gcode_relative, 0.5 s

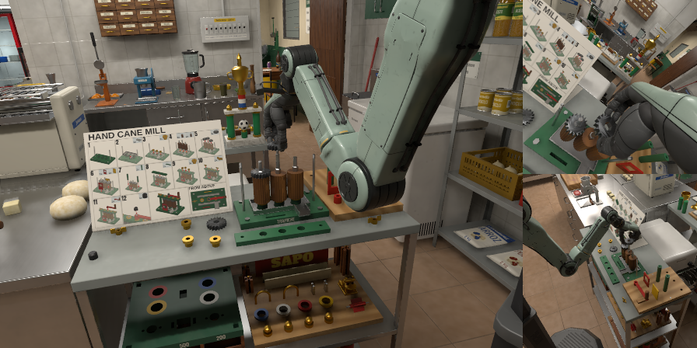R 589 -166 206, 0 0 -100, 91 -42 0, 48, tips 20 22 148, 31 89 150, 8 89 150, -13 52 67. Camera -122 492 515, 71 -59 -39, -66 -75 -5

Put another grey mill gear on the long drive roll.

G91 G1 X0.1 Y-0.6 Z-14.4 A0.0 B-0.3 C-2.2 S33.3
